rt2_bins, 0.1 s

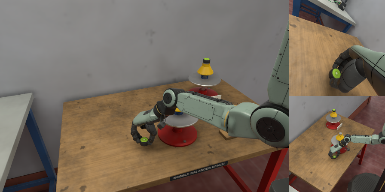R 425 260 55, 0 0 -100, 60 80 0, 31, tips 20 31 148, 32 80 150, 9 81 150, -13 49 72. Base. Camera -241 351 669, 85 -13 -51, -17 -98 -4

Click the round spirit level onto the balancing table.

0 130 123 145 128 128 119 220 128 128 128 128 128 128 128 128 128 128 128 128 128 128 128
